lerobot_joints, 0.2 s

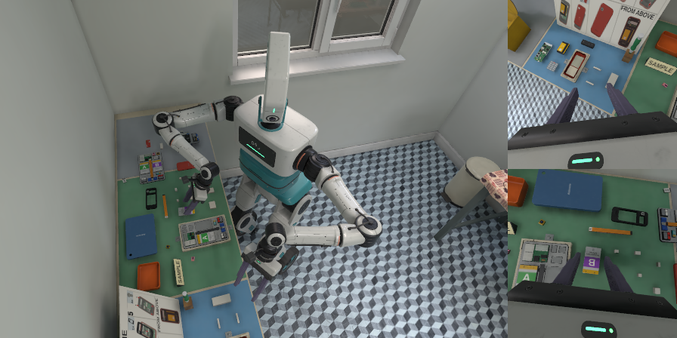R joints 89 29 -103 122 -120 96 129, 428 -146 872, 39 -26 -89, -55 -83 0, 58. L joints 105 70 -101 115 -107 71 53, 528 336 983, 50 3 -87, 7 -100 0, 70. Torso joints 347. Base. Camera 824 588 2122, -48 -42 -77, -70 71 5
{"right_j1.pos": 89.0, "right_j2.pos": 29.0, "right_j3.pos": -103.3, "right_j4.pos": 122.3, "right_j5.pos": -119.8, "right_j6.pos": 96.1, "right_j7.pos": 128.6, "right_grip.pos": 45, "left_j1.pos": 105.1, "left_j2.pos": 69.7, "left_j3.pos": -101.0, "left_j4.pos": 115.0, "left_j5.pos": -107.3, "left_j6.pos": 71.3, "left_j7.pos": 52.8, "left_grip.pos": 55, "t1.pos": 346.9, "forward.pos": 0.0, "left.pos": 0.0, "turn_left.pos": 0.0}

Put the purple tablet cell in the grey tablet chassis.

{"right_j1.pos": 88.2, "right_j2.pos": 29.3, "right_j3.pos": -104.1, "right_j4.pos": 121.5, "right_j5.pos": -121.1, "right_j6.pos": 95.1, "right_j7.pos": 128.1, "right_grip.pos": 45, "left_j1.pos": 105.1, "left_j2.pos": 69.7, "left_j3.pos": -101.0, "left_j4.pos": 115.0, "left_j5.pos": -107.3, "left_j6.pos": 71.3, "left_j7.pos": 52.8, "left_grip.pos": 55, "t1.pos": 346.9, "forward.pos": -0.1, "left.pos": 0.0, "turn_left.pos": 0.0}
